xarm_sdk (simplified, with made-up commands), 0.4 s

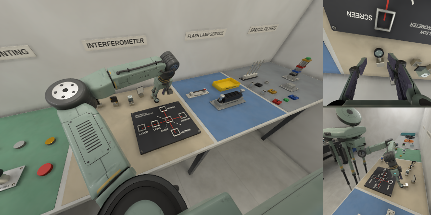R 744 -203 77, 37 7 -93, -15 99 1, 54. Base. Camera 232 -29 493, 67 -25 -70, -35 -94 0
arm.set_servo_cartesian([743.8, -203.0, 76.9, 179.3, 22.0, -171.4])
arm.set_gripper_position(382)
base.move(0.0, 0.0, 0.0)

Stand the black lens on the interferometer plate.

arm.set_servo_cartesian([741.3, -199.4, 74.2, 179.3, 23.9, -162.6])
base.move(0.1, -0.1, 0.0)
